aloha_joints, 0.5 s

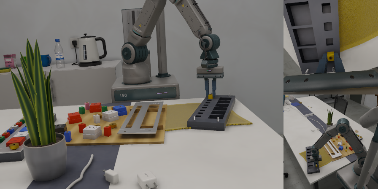R joints -49 30 0 116 0 34 69, 355 340 50, -1 0 -100, -35 -94 0, 17. Torso joints 430. Base. Camera 1643 87 355, -97 -4 -22, -3 100 -7
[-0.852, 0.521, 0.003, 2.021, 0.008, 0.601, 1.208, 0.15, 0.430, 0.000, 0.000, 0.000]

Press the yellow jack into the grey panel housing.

[-0.851, 0.544, 0.003, 2.021, 0.009, 0.579, 1.207, 0.00, 0.429, 0.000, 0.000, 0.000]
